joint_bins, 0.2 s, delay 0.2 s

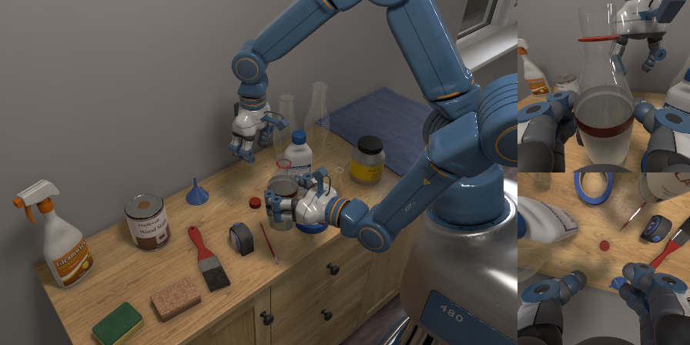R joints 37 10 -27 108 -7 46 -68, 214 -563 928, 0 -1 -100, 99 17 0, 41, tips 0 -32 116, 15 31 117, -16 31 117. L joints -59 71 -4 106 -26 -62 92, 272 -410 917, 13 -98 -13, -99 -13 -1, 57, tips 0 41 116, 15 -38 117, -16 -38 117. Torso joints 119. Camera 785 53 1552, -53 -55 -64, -71 70 -2

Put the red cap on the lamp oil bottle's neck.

135 142 132 129 136 115 121 93 128 128 128 128 128 128 128 128 128 128 128 128 128 128 128 128 94 128 128 128 128 128 128 128 128 128 128
